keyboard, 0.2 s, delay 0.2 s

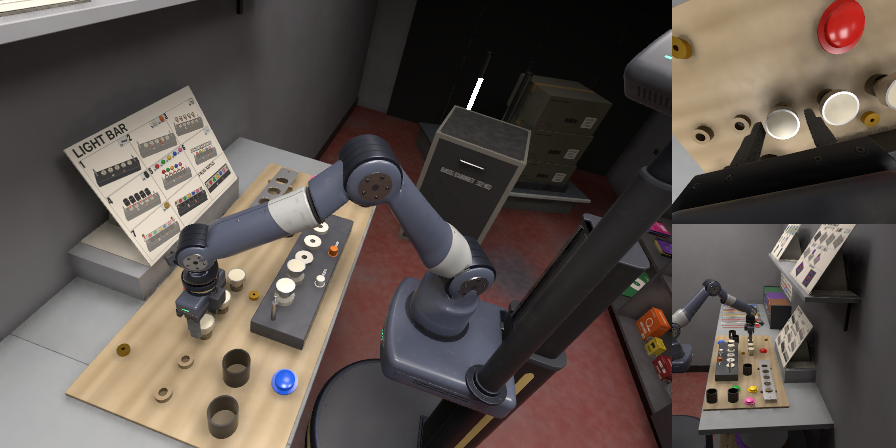R -166 733 500, 0 100 0, 28 -1 96, 59. Base. Camera 795, 11 63 77, 99 -17 0

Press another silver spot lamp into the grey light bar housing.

-
